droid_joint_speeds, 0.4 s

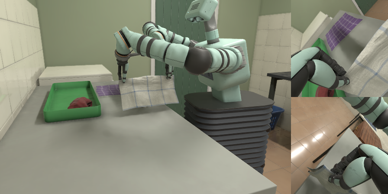R joints 127 38 -86 110 129 -47 4, 363 126 158, -1 1 -100, -18 98 1, 0, tips 13 25 104, 18 36 104, 4 37 105. L joints 92 65 -55 86 140 -87 -13, 584 166 158, 1 0 -100, -18 98 0, 0, tips 12 -28 105, 16 -39 104, 2 -40 105. Torso joints 136. Base. Camera 631 1102 346, -15 -95 -28, -99 15 0

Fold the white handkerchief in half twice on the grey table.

[-0.40, 0.47, -0.08, 0.42, -0.32, 0.22, -0.24, 1.00, 0.000, 0.000, 0.000, 0.000, 0.000, 0.000, 0.000, 0.000, 0.000, -0.01, -0.39, -0.16, -0.08, -0.39, 0.33, 0.05, 1.00, 0.000, 0.000, 0.000, 0.000, 0.000, 0.000, 0.000, 0.000, 0.000, 0.003, 0.000, 0.000, 0.000]
